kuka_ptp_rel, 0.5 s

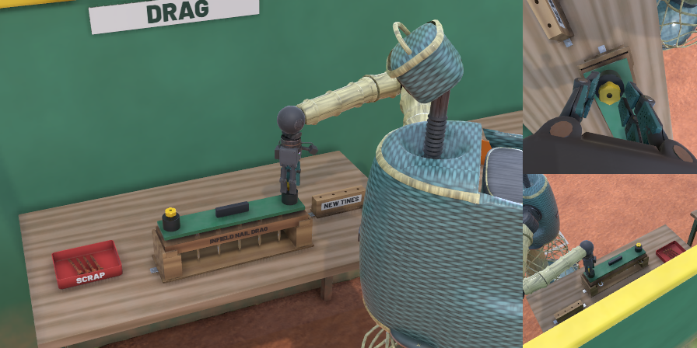R joints 109 83 68 136 -90 -87 50, 487 -377 979, -1 0 -100, -3 100 0, 44. Torso joints 673. Camera 27 1431 2116, 25 -82 -51, -96 -29 0

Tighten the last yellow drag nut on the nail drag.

PTP_REL {A1 -2.49, A2 0.17, A3 2.66, A4 -0.13, A5 0.05, A6 -0.44, A7 -54.44}
